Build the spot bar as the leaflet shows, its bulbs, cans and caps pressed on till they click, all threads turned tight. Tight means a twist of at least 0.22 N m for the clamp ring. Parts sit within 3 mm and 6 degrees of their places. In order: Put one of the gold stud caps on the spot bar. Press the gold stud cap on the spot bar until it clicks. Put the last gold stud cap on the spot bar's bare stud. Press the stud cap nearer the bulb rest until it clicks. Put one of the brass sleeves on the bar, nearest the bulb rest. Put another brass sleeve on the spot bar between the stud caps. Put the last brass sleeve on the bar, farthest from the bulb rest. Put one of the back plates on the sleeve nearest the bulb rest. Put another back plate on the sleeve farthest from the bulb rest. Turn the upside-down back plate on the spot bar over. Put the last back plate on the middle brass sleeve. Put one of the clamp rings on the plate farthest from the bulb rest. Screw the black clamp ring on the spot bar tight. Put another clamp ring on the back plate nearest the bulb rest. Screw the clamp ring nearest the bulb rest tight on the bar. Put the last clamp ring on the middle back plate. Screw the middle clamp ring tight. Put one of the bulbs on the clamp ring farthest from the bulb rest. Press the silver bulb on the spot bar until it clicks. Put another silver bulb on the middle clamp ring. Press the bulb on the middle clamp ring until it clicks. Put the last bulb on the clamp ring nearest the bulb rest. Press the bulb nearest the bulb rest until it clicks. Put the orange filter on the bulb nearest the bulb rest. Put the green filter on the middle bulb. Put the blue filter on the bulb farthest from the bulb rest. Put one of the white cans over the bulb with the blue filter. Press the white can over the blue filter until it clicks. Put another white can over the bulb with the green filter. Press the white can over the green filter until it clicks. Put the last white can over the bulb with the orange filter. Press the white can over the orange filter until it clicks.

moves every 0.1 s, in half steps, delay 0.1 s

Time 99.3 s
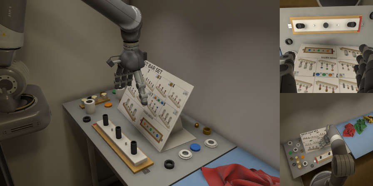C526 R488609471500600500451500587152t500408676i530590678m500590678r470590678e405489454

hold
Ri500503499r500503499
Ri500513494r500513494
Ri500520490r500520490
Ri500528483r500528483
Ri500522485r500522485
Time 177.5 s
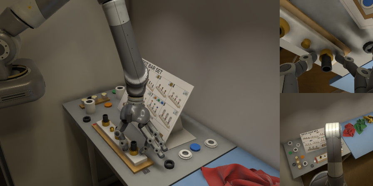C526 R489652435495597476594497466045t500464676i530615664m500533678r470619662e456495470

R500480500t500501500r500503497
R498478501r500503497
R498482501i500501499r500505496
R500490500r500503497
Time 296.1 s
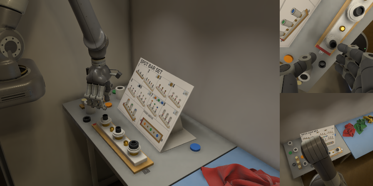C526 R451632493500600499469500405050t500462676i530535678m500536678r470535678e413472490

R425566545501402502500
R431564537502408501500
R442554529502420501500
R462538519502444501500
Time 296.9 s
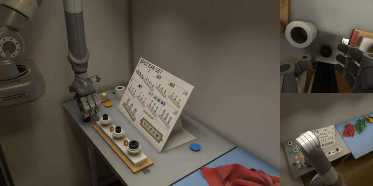C526 R429652507500600500568499427050t500462676i530535678m500536678r470535678e424484501

hold
R500506500
R498516501
R500528500
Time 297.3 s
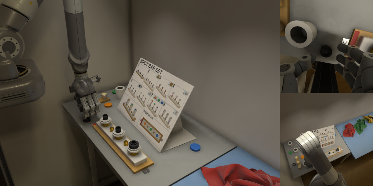C526 R429652507500600500568500427050t500462676i530535678m500536678r470535678e425485501

R501536498
R499530498
R498520501
R500510500
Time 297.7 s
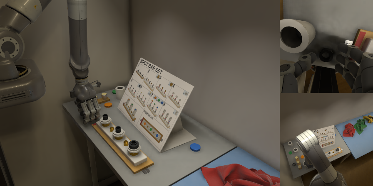C526 R428659507500600499568500427050t500462676i530535678m500536678r470535678e431491504

hold
hold
Rt500504500i500497500m500497500r500496500
Rt500512500i500489500m500489500r500489500
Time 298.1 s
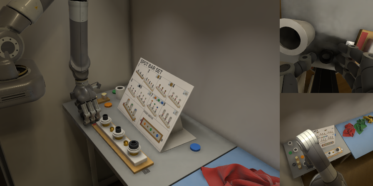C526 R429661507500600500568500427050t500462676i530535678m500536678r470535678e432493504

Rm500489500r500489500
Rt500501500i500500501m500499500r500499500
Rt500504499i500499500m500499500r500498500
Rt500506498i500498499m500497499r500498499
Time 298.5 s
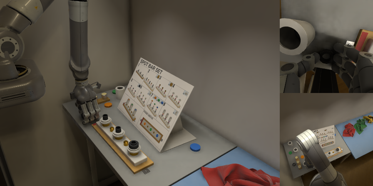C526 R428660507500600500568500427034t500471676i530527678m500528678r470526678e432493504

Rt500510498i500495499m500494499r500495499
Rt500508498
Ri500497500m500493499r500497500
Rr500497500
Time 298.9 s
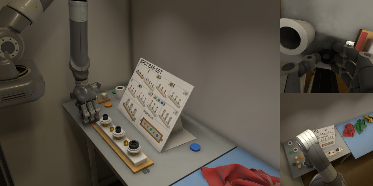C526 R428660507500600500568500427032t500474675i530525677m500529678r470523677e432492504

Ri500498500m500491498
R500498500
R500488500t500506499
R500474500
R500450500502498499500
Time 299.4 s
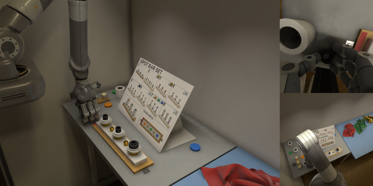C526 R428659507500600500568500427032t500474675i530522677m500529678r470521677e431491504

R502430499500492500500
R510416499500476500500t500507498i500499500m500490498r500499500
R518414499500456500500
R533428499498432501500e464448440
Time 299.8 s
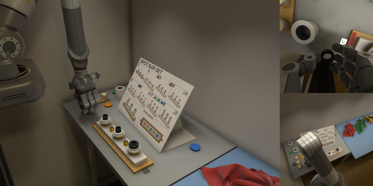C526 R429645507500600500574500433031t500475675i530522677m500529678r470520677e419478496

R543450498498412501500e496470445
R553470495498398501500
R551488496498396501500
R548498494500398500500
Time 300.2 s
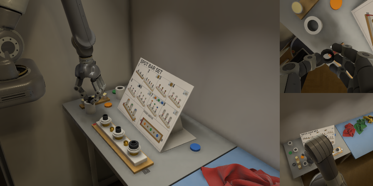C526 R438633506500600500599500490031t500475675i530521677m500529679r470520677e416470484

R546500493500398500500
R541500490500398500500
R536500487500398500500
R533500484500398500500t500506499
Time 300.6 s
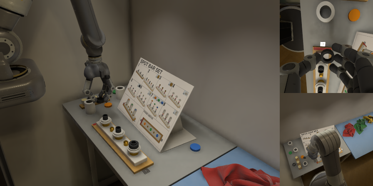C526 R448633504500600500577500564031t500475675i530521677m500529679r470520677e425471476

R529500483500398500500
R524500481500398500500
R519500478500400500500t500505498m500491498
R514500475500400500500t500504498i500501500m500492498r500501500
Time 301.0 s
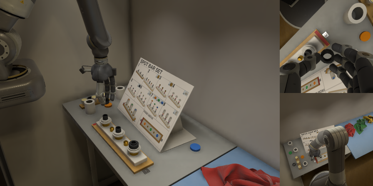C526 R455633500500600500508500600031t500475676i530521677m500529679r470520677e433473467

R509500474500398500500t500502499m500493498
R506500471500396500500r500502500
R503500468500398500500t500505499m500491498r500500501
R499500467500398500500t500508498i500498500m500490498r500498500
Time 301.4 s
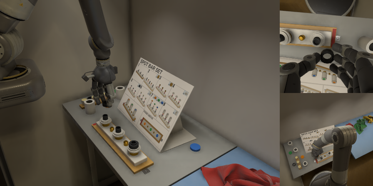C526 R457633495500600500434500576032t500474676i530522677m500529678r470521677e437474457

R497502468500400500500
R498506471500408500500
R497512476500420500500t500506498m500491498
R497516482500442500500t500504499i500501500m500492498r500501500
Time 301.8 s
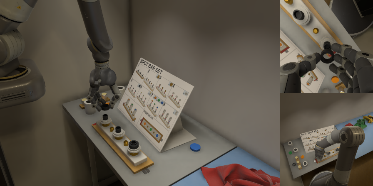C526 R457633488500600500400500510031t500475676i530520677m500529679r470519677e440476447

R497516490500466500500t500503499i500502500r500502500
R499510496500484500500t500502499m500493498
Rt500502500i500502501
Rt500503499m500492498
